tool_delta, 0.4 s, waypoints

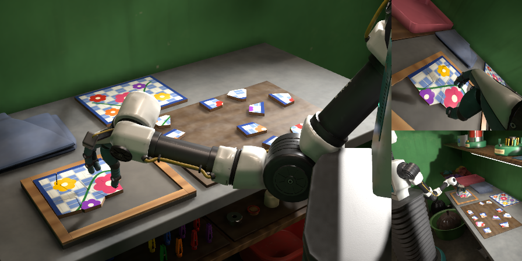R -207 684 1011, -5 100 5, -70 -7 71, 57, tips 15 10 125, 24 83 126, 7 82 125, -10 40 64, -21 39 58. Base. Camera 1599, 0 49 87, 100 1 0

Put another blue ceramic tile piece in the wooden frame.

R501500499502500500499t500500500i500500500m500500500r500500502l500500501 B500500500
